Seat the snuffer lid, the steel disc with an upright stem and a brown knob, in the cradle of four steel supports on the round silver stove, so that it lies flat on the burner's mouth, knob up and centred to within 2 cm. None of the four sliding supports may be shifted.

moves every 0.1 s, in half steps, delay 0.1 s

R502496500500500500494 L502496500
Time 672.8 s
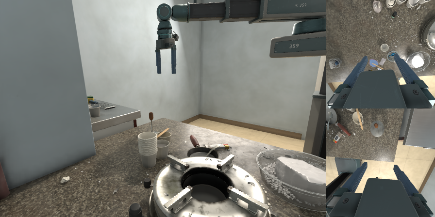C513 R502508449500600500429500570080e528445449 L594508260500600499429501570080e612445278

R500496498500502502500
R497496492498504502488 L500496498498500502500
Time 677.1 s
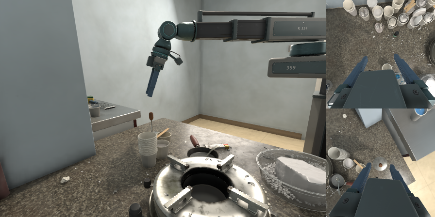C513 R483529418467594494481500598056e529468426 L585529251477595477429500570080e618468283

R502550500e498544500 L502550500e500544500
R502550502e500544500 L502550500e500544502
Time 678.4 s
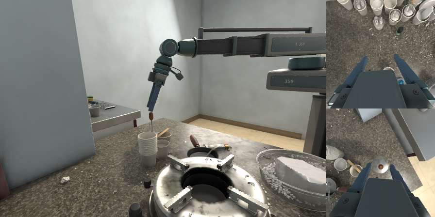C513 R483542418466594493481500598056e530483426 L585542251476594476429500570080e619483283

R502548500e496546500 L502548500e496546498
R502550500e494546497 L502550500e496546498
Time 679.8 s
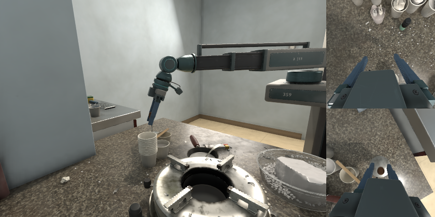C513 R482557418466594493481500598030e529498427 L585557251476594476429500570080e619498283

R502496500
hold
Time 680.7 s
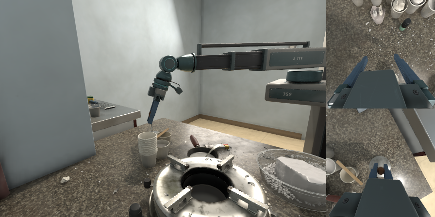C513 R482556418466594493481500598017e529497427 L585556251476594476429500570080e619497283

R502444502e506456501 L502444502e504456504
R502434502e510454501 L502436502e507454507
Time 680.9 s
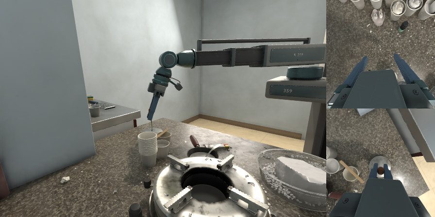C513 R482550418465594493481500598017e529491427 L585550251476594475429500570080e619491284

R502438500e508456501 L502438500e506456505
R502438500e504456498 L504440500e502456502
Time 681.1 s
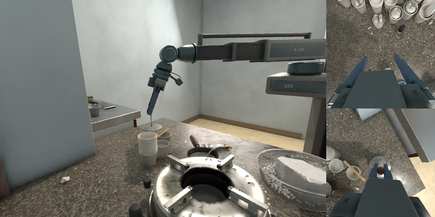C513 R482544418464593493481500598017e530486427 L585544251475593474429500570080e619486284

R502442500e502456498 L502442500e500456500
R502442500e500456500 L502444500e500456500
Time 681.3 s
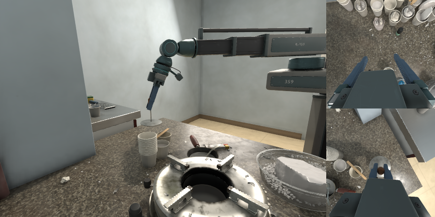C513 R482539418464593493481500598017e530481427 L585539251475593474429500570080e619481284

R502450500e496456498 L502450500e496456496
R502464500e494466497 L502464500e494466495
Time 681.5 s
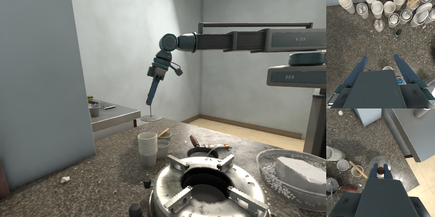C513 R482536418464593493481500598017e530478427 L585536251475594475429500570080e619478284

hold
hold
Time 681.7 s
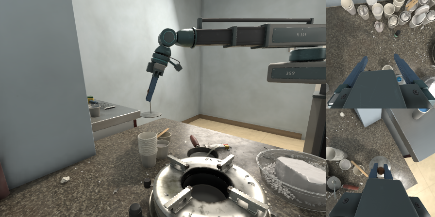C513 R482532418466594493481500598017e529473427 L585533251476594476429500570080e619473283

hold
hold
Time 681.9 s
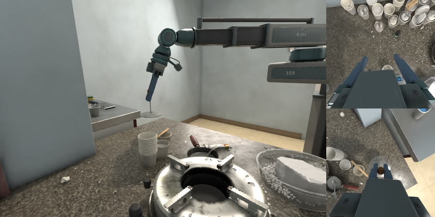C513 R482533418466594493481500598017e529474427 L585533251476594476429500570080e619474283

R509496493
R516496480500498500500
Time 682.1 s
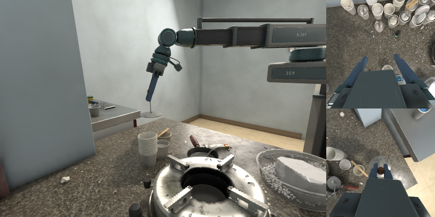C513 R482533418466594493481500598017e529474427 L585533251476594476429500570080e619474283

R528496459500492500500
R539496440500488500500
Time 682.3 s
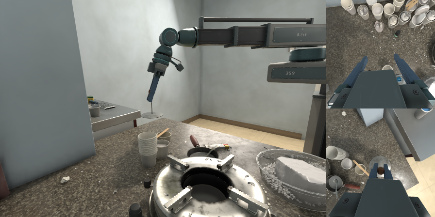C513 R484533415466594493480500598017e530474425 L585533251476594476429500570080e619474283

R548496423500486502500
R552496411500484502500
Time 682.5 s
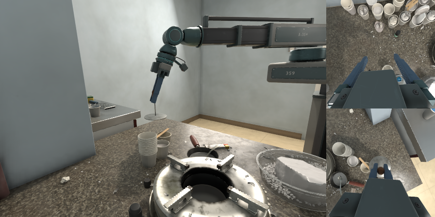C513 R490533405466594491474500597017e536474417 L585533251476594476429500570080e619474283

R550496407500484500500
R548496405498482500500
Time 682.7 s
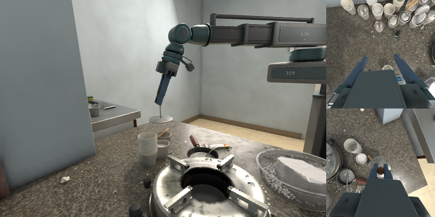C513 R494533398466594490470499595017e538474414 L585533251476594476429500570080e619474284

R546496404498482500500
R544496404500482500500
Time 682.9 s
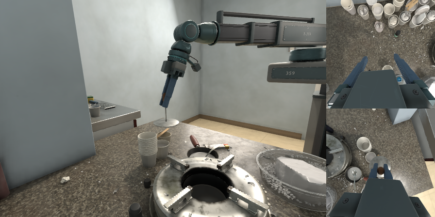C513 R498533388467594487463500593017e542474406 L585533251476594476429500570080e619474284

R543496402500484500500
R541496402498484500500
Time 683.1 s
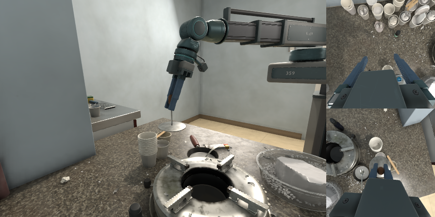C513 R503533377468594486458499591017e546474399 L585533251476594476429500570080e619474284

R537496399498482500500
R535496401500482500500
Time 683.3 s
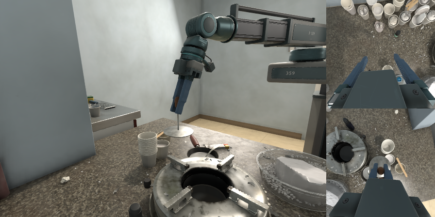C513 R508533363469594483451500587017e550474387 L585533251476594476429500570080e619474284

R533496401500484500500
R531496399498484500500
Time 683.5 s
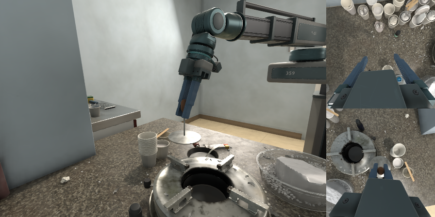C513 R510533355470594482447500585017e551474382 L585533251476594476429500570080e619474284

R527496398498484500500
R525496400500484500500
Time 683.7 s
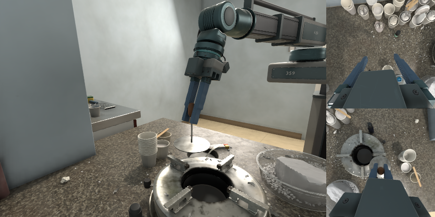C513 R514533341472594479441500581017e553474369 L585533251476594476429500570080e619474284

R520496408500486500500
R516496421500490500500
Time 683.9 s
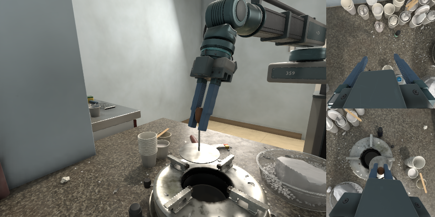C513 R516533333472594478437500578017e553474365 L585533251476594476429500570080e619474284

R512496447498494500500
R507496469498496500500
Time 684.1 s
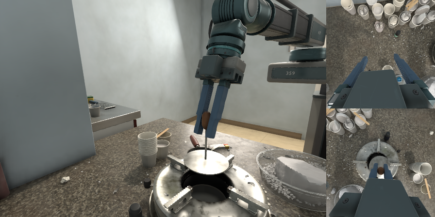C513 R517533324473594477435500576017e554474355 L585533251476594476429500570080e619474284

R503496486
hold
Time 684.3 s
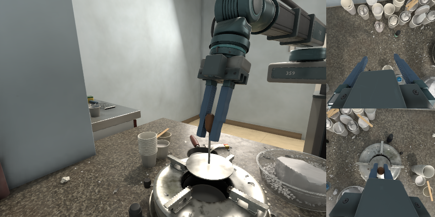C513 R517533322474594477434500575017e554474354 L585533251476594476429500570080e619474284

hold
hold
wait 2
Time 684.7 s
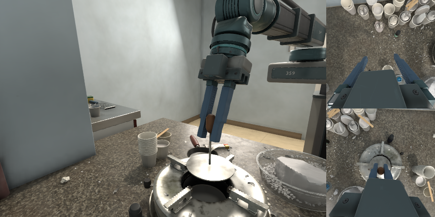C513 R518533322474594476434500575017e554474354 L585533251476594476429500570080e619474284

hold
R496496504
R492496503
R492496503
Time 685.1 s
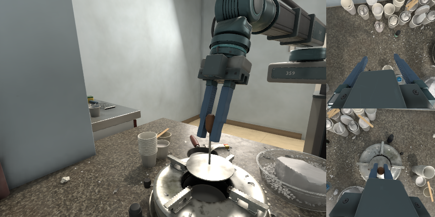C513 R517533323474594476434500575017e553474354 L585533251476594476429500570080e619474284

R498496502
hold
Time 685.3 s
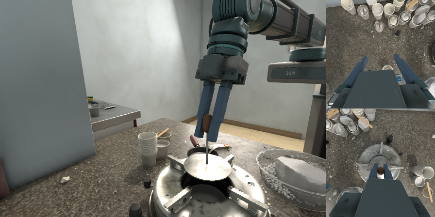C513 R516533323474594476434500575017e552474354 L585533251476594476429500570080e619474284

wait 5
L502498502
R502506502e498510498 L502506502e500510500
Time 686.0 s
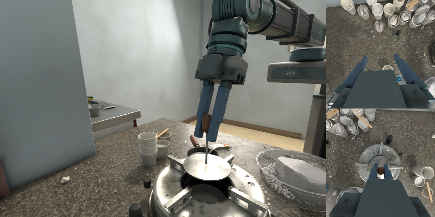C513 R516533323474594476434500575017e552474354 L585533251476594476429500570080e619474284

R502524502e498528498 L502524502e500528500
R500540500e498542496 L502540502e498542498
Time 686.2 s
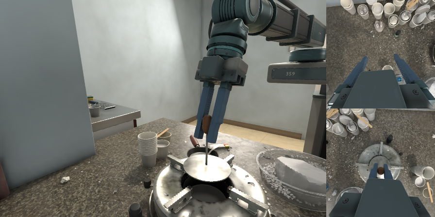C513 R516535323474594476434500575017e552476354 L585535251476594476429500570080e619476284

R500546500e496546496 L502546500e496546498
R502542502e498544498 L502542500e498544498
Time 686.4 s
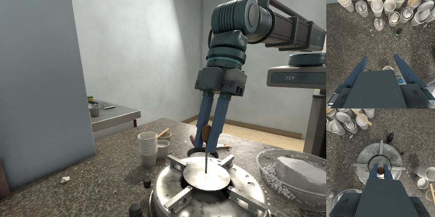C513 R516540323474594477434500575017e552481354 L585541251476594476429500570080e619481284

R502534502e500538498 L502534500e500538500
R502516502e500520498 L502516502e500520500
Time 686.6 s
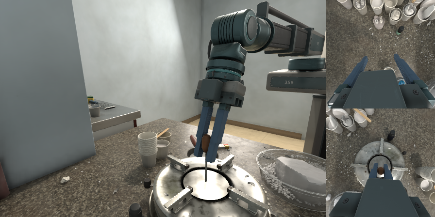C513 R516544323474594476434500575017e552484354 L585544251476594476429500570080e619484284

hold
hold
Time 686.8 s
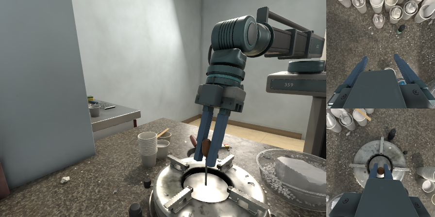C513 R516545323473593476434500575017e552487354 L585546251476594476429500570080e619487284

hold
L500496500
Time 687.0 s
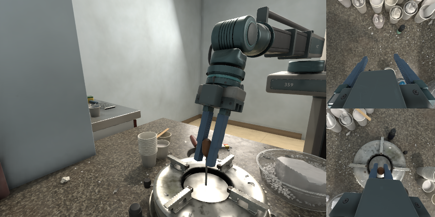C513 R516545323473593476434500575017e553486354 L585546251476594476429500570080e619486284

R500498500500500500527
hold
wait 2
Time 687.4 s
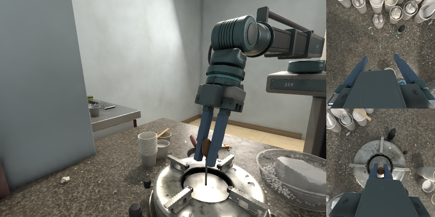C513 R516545323473593476434500575017e552486354 L585546251476594476429500570080e619486283

hold
hold
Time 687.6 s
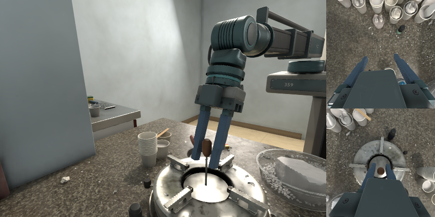C513 R516545323473594476434500575043e552486354 L585546251476594476429500570080e619486283

hold
hold
R509494509500500502520
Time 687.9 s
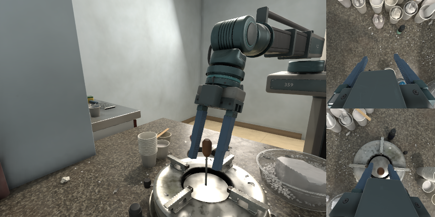C513 R516545323474594477434500575044e552486354 L585546251476594476429500570080e619486284

R520492518498500504536
R537488532493500505500
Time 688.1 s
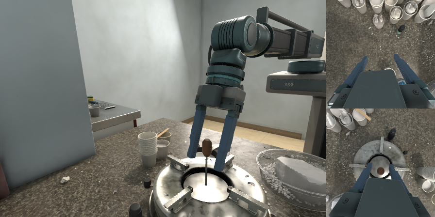C513 R517545324473593476434500575065e555486356 L585546251476594476429500570080e619486284

R552486544491500509500
R559484550491500511500
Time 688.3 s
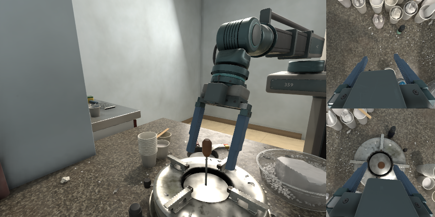C513 R520545326471592475434500575080e558486359 L585546251476594476429500570080e619486284

R555484548491500511500
R540486536493500507500
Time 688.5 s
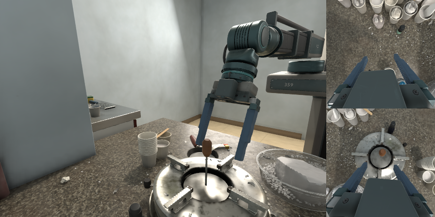C513 R526543332468590471434500575080e566486366 L585546251476594476429500570080e619486284

R526490523496500504500
R511494511498500502500
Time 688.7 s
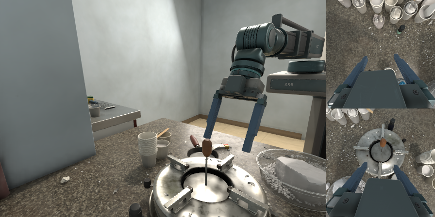C513 R531542336465588469434500575080e574486373 L585546251476594476429500570080e619486283

R504496504
hold
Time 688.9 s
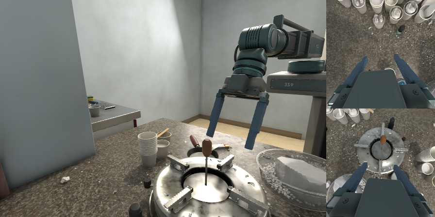C513 R532542337464588468434500575080e574486374 L585546251476594476429500570080e619486283

hold
hold
hold
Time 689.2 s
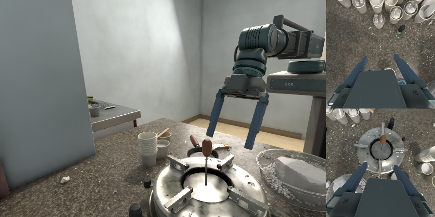C513 R532542337464588468434500575080e574486373 L585546251476594476429500570080e619486283

R504496502
hold
hold
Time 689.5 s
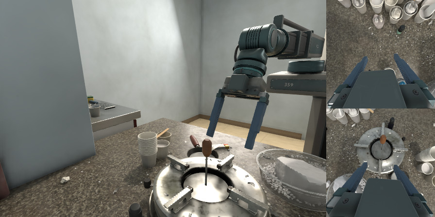C513 R532542337464588468434500575080e575486374 L585546251476594476429500570080e619486283

hold
hold
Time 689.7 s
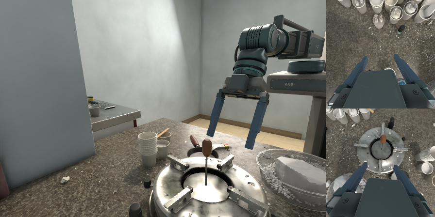C513 R532542337464588468434500575080e575486374 L585546251476594476429500570080e619486283

hold
hold
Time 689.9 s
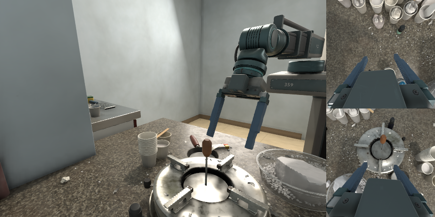C513 R532542337464588468434500575080e575486374 L585546251476594476429500570080e619486283

hold
hold
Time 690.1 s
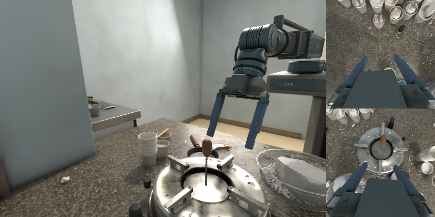C513 R532542337464588468434500575080e575486374 L585546251476594476429500570080e619486283

hold
hold
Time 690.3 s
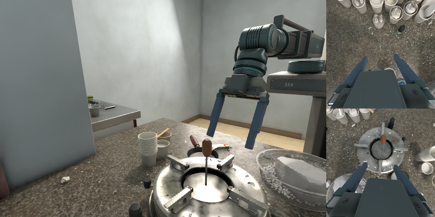C513 R532542337464588468434500575080e575486374 L585546251476594476429500570080e619486283

done
